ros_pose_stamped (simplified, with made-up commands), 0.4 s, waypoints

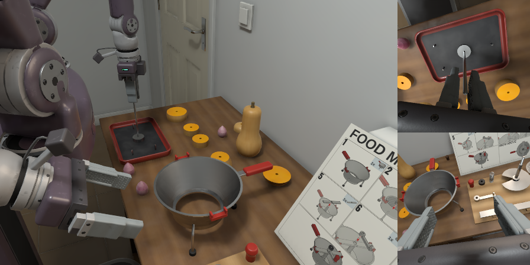R 166 -313 234, 84 -2 -55, -5 -100 -5, 94. L 287 209 171, 1 0 -100, 43 90 1, 18. Base. Camera 138 -673 574, 33 78 -52, 92 -39 0
right_pose: {position: {x: 0.1665, y: -0.3132, z: 0.2342}, orientation: {x: -0.879, y: 0.035, z: -0.475, w: 0.007}}
right_gripper: {position: 0.0940}
left_pose: {position: {x: 0.2869, y: 0.2088, z: 0.1711}, orientation: {x: 0.222, y: 0.975, z: 0.002, w: 0.002}}
left_gripper: {position: 0.0184}
base: {forward: 0.0000, left: 0.0000, turn_left: 0.000}

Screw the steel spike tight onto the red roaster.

right_pose: {position: {x: 0.1665, y: -0.3133, z: 0.2341}, orientation: {x: -0.879, y: 0.035, z: -0.475, w: 0.007}}
left_pose: {position: {x: 0.2870, y: 0.2087, z: 0.1720}, orientation: {x: -0.227, y: 0.974, z: 0.002, w: 0.004}}
base: {forward: -0.0002, left: 0.0001, turn_left: 0.000}
